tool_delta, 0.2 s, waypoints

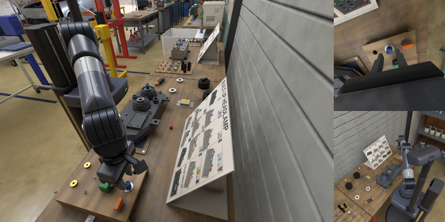R -139 451 238, 0 100 1, -25 1 -97, 36. Base. Camera 1417, -2 63 78, 100 3 0

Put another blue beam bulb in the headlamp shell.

R500500503 B500500500
